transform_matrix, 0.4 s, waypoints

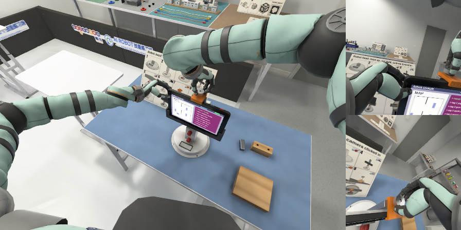R 514 -18 339, -1 1 -100, 50 -86 -1, 19, tips 11 22 104, 18 55 106, 3 53 104. L 539 101 286, 5 -87 -48, -98 4 -17, 10, tips 12 -28 104, 17 -51 105, 3 -49 105. Base. Camera 87 14 733, 61 10 -79, 16 -99 0
right matrix: 0.863 0.505 -0.006 0.514 0.505 -0.863 0.009 -0.018 -0.001 -0.011 -1.000 0.339; gripper: 0.019; thumb: 0.011 0.022 0.104; index: 0.018 0.055 0.106; middle: 0.003 0.053 0.104
left matrix: -0.167 -0.985 0.050 0.539 -0.485 0.038 -0.874 0.101 0.858 -0.170 -0.484 0.286; gripper: 0.010; thumb: 0.012 -0.028 0.104; index: 0.017 -0.051 0.105; middle: 0.003 -0.049 0.105
base: 0.000 0.000 0.000

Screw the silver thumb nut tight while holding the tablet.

right matrix: 0.914 0.405 0.003 0.515 0.405 -0.914 0.007 -0.016 0.005 -0.005 -1.000 0.341; gripper: 0.023; thumb: 0.011 0.021 0.104; index: 0.018 0.056 0.105; middle: 0.003 0.055 0.104
left matrix: -0.169 -0.985 0.047 0.538 -0.482 0.041 -0.875 0.099 0.860 -0.170 -0.482 0.285; gripper: 0.000; thumb: 0.012 -0.044 0.097; index: 0.017 -0.037 0.099; middle: 0.003 -0.048 0.105
